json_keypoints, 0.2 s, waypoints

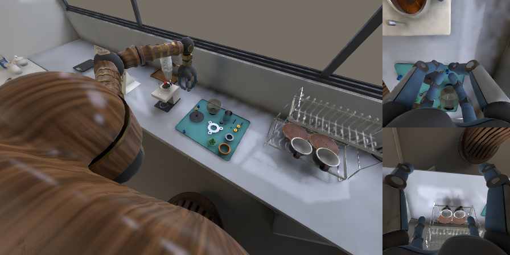R 365 -469 1302, 0 0 -100, 61 79 0, 195, tips 0 -110 179, 109 0 179, 0 109 179, -109 0 179. L 721 515 1047, 0 1 -100, 67 74 0, 21, tips 0 21 179, 20 0 179, 0 -20 179, -20 0 178. Base. Camera 94 42 1655, 47 33 -82, 57 -82 0
{"right": {"points": [364.9, -468.7, 1422.4, 299.2, -554.2, 1302.5, 430.0, -383.1, 1302.2], "thumb": [0.0, -109.6, 178.9], "index": [109.4, 0.0, 179.0], "middle": [0.0, 109.4, 179.0], "ring": [-109.4, 0.0, 179.0]}, "left": {"points": [720.8, 514.5, 1166.9, 734.8, 530.4, 1047.0, 707.0, 499.9, 1046.9], "thumb": [0.0, 20.6, 178.9], "index": [19.8, -0.2, 178.5], "middle": [-0.1, -20.3, 178.6], "ring": [-20.4, 0.2, 178.5]}, "base": [0.0, 0.0, 0.000]}

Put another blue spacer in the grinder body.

{"right": {"points": [365.1, -469.3, 1422.6, 299.4, -554.8, 1302.8, 430.3, -383.7, 1302.5]}, "left": {"points": [725.6, 468.3, 1143.7, 740.0, 483.6, 1023.8, 711.5, 453.6, 1023.7], "thumb": [0.0, 20.2, 178.9], "index": [20.0, -0.2, 178.5], "middle": [-0.1, -19.7, 178.7], "ring": [-19.9, -0.2, 178.5]}, "base": [-0.1, 0.0, 0.000]}
